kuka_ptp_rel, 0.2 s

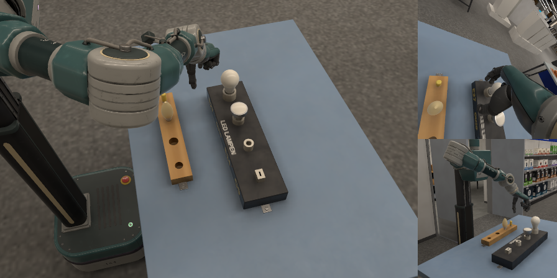R joints 103 46 -126 117 72 -26 21, 468 -51 177, 0 0 -100, 52 85 0, 64, tips 15 7 124, 24 86 125, 6 86 125, -10 40 66, -21 39 59. Torso joints 779. Base. Camera 347 -770 874, 12 58 -81, 97 -23 -2

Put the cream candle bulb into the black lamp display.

PTP_REL {A1 -2.70, A2 1.70, A3 2.99, A4 -1.91, A5 17.73, A6 -1.48, A7 -27.41}
GRIP(64.3)
SET_torso({t1 1.3})
